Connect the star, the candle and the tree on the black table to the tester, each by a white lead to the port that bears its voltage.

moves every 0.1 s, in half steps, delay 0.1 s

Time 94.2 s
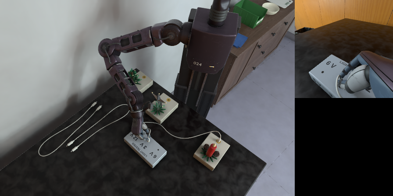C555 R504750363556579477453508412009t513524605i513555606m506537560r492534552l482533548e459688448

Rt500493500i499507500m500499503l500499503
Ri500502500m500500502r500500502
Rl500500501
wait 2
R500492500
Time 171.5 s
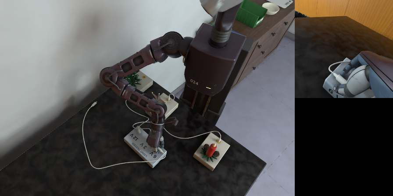C555 R519756351528594482447500415010t513522605i513552606m505536562r492533555l482533550e463698413

Rt499507500
R500504496500500502500t500508499i501494500
Rt500510499i501494500
Rt500511499
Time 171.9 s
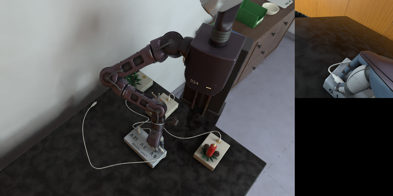C555 R519756351528594483447500415006t513523606i514547606m505536562r492533555l482533550e463698413

Rt500508498i501496499
Rt500512496i501492497m500500498r500501499l501500499
Rt501516495i502488495m500500497r500500497l501500498
R496502496
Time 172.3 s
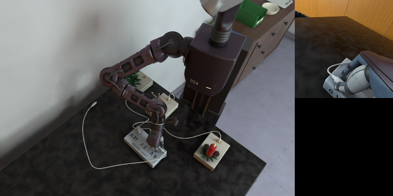C555 R519756350528594483447500415004t513524605i514545606m505537561r492534554l482533549e463698413

R481484490496498502500i502489496m500500497l501500498
R459464482492494501500m500500497r500500498l501500498
R432452478486490499500t502513496i501490496r500500498
R410456475482488498500t503509498i500492498m500500497r500500498l500500498e466428559
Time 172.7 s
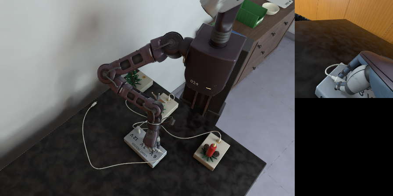C555 R509749347529593478451494413002t511527605i514546606m505537557r492533551l483533546e460691418

R396462478480486498500t504508498i501493498e474430568
R389470484480484498500t503507498r499501499l500501499e482436569
R386480491482480498500i501492497m500500501l500501500
R384488499484478499500t502510497
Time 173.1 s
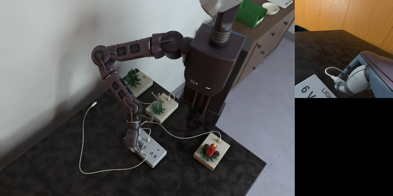C555 R486744344533589470462483409004t512524605i514544606m505537556r491534550l482534545e455678431

R386498513488476497500t503513497i501494498r500501500
R391506526492474497500t503514496i501493497m500501499r500501499l500501499
R396514538496472498500t503515496i501492497m500500498
R405522551500470500500t503516496i501491496m500500498r500501498
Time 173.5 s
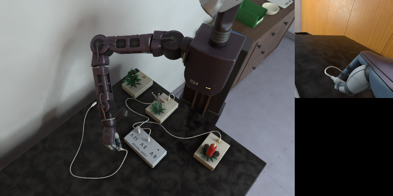C555 R463746350540587472479479405003t512525605i514544606m505537555r492535549l482535544e455672436

R415532566508468503500i502490496m500500498l500500499
R429540576513468507500r500501498
R442546581517468510500l500500499
R458550580517468512500
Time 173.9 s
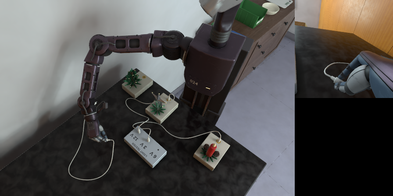C555 R449754366540591489501487401003t512524606i515543605m505537554r492536547l482535543e455671434

R471550572517472514500
R482548561517476514500
R490544543515484511500t503513497i500495498m500501499
R497538528509488507500t503510498i500497499m500500501r500500501l500500501
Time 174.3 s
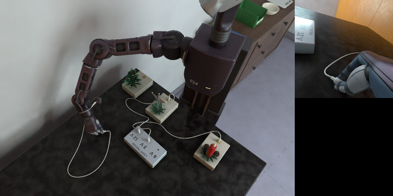C555 R445763377534594503516497401004t512524606i514543605m505537553r492536547l482535543e455675431

R501524514506494505500m500500502r500499502
Rt503511497m500499503l501499502
Rr500499502
Rt502512497i501494498r500500501
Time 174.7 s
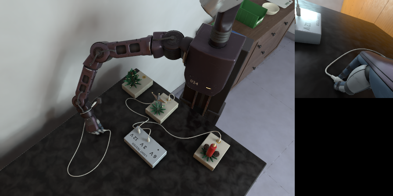C555 R445766379532595506519500402003t513525605i514545606m505537556r492535549l482534545e455676430

Rt502512497i501492497
R504502500499500506500m500501499r500501499l500501499
R506500501497500516500i501493497
R508502501496500524500t502511497i501494498m500500499
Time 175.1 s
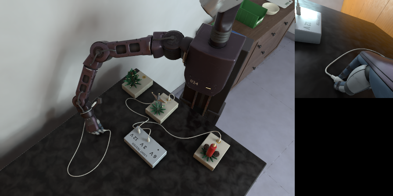C555 R445766379525597505519500402004t514525605i514544606m505538555r492536549l482535544e455675431

R508502501493500531500t502510497i501495498
R508502501493500535500t501510498i500496499m500499501r500499501l500499501
R510502503492500537500t501509498m500500502
R510502501492502537500r500499502l500499502
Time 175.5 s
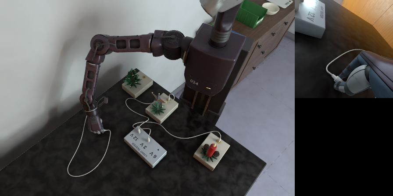C555 R445766380502600501519500402003t514526605i513546606m505537556r492535550l482534545e455671438

R508502501492502537500t501508498m500500502
R508504499492500537500t500507498
R508506499492500537500r500500501
R508506499492500537500
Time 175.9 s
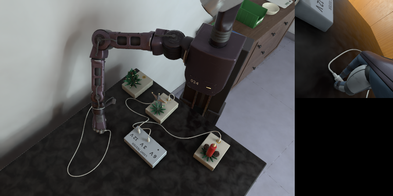C555 R446766380479598496519500402003t514526605i513546606m505537558r492534551l482533546e456670442

R506508499492500537500t500506499m500500501l501500501
R504508498492500537500
R504510498490500537500
R504510496490500537500
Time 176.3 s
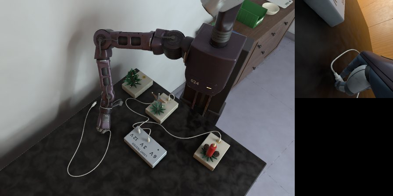C555 R446766380454588492519501402003t513526605i513547606m505537559r492534552l482533547e457672445

R504510496492500537500
R502512496492500537500
R502512498492500537500
R504512498493500533500
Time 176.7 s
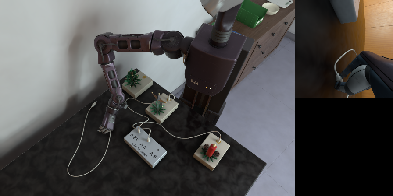C555 R447766380433573487519500402004t512525605i513546606m505537559r492534552l482533547e457677442

R502510498493500529500
R502510498496500522500
hold
hold
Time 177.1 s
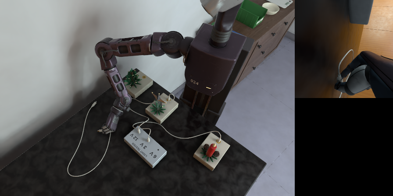C555 R447767380422561484519500402004t512525605i513546606m505537559r492534552l482533547e458681439

hold
Rt502511497i501491496
Rt503515496i502488495m500500498r500501498l500500498
Rr500500498
R498502500i502487495m500500497r500500498
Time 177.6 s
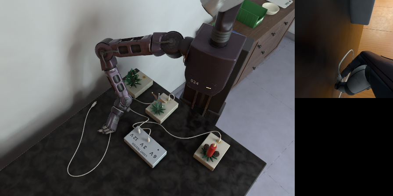C555 R447767379422561484520500402003t513526605i513546606m505537557r492535550l482534546e458681439

R498478500r499500498l500500498
R500448496500504498500
R515420485501510494500t501511497i502489496m500500498r500501498l500501498
R533412473503516488500t501508498i501492497r500501499l500501499
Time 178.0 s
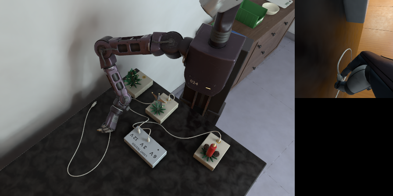C555 R446761379423562486518500402003t513526605i513546606m505537555r491535549l482534544e457676444

R548424458506522480500t501507499i501493498m500501500r500501500l500501501
R555442449508524475500t501507498i501492497m500500501r500500502l500500502
R558458443513524471500m500500502
R557468445515522469500
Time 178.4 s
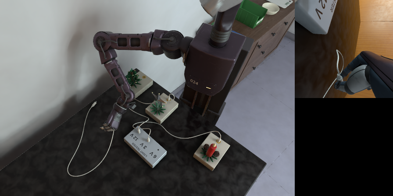C555 R456747372431573500503503400004t513526605i513546606m505537555r492535549l482534545e456673439

R555474447515518467500
R555476449513516467500e490490435
R555478453511512465500e494484437
R552482457512510463500
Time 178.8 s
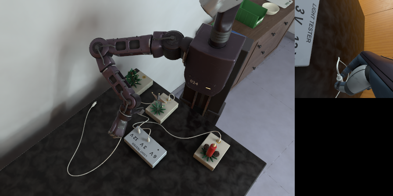C555 R469741360453587516492514401004t513526605i514546606m505537556r492535550l482534545e454672426

R548486460512506463500
R546486462510504463500
R545488468508502461500
R545490472506502460500
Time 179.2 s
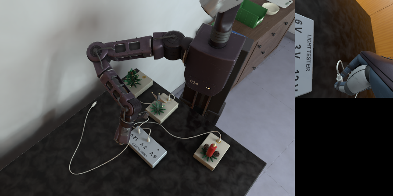C555 R479739353478595524494523403004t513526605i514546606m505537556r492535550l482534545e454670418

R544492476504500460500
R542494480502500460500
R540494484500498460500
R541496488498498460500
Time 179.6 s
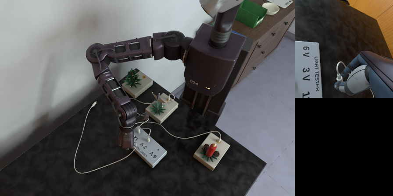C555 R487738349502597525500525403004t513526605i514546606m505537556r492535550l482534545e454670416

R541498492496498461500
R539500494496500461500
R538502498494500461500
R540504500492500461500
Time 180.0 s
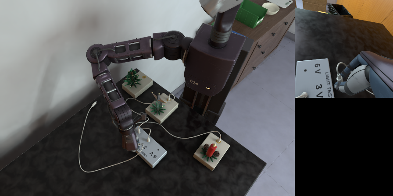C555 R496737347531592522509521403004t513526605i514546606m505537556r492535550l482534545e454672418

R542506504490500461500
R539506508489500463500
R539510510489502463500
R537512510489504465500
